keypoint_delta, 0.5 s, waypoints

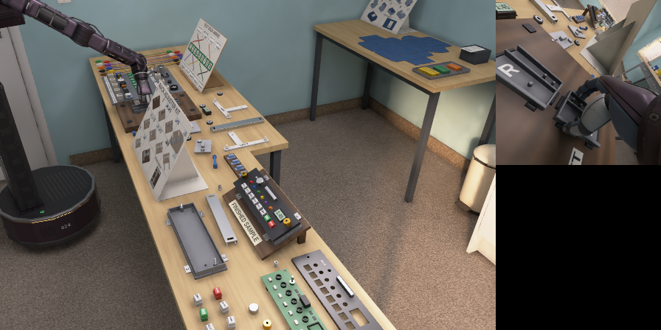R -464 898 1869, -2 100 -1, 38 0 -93, 54, tips 12 6 104, 20 73 105, 6 73 105, -8 34 48, -17 32 45. Base. Camera 1707, 0 55 83, 100 0 0

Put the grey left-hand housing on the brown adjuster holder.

R500501500493501515506501484t500490499i500508500m500510500r500500501l500501500 B500500500
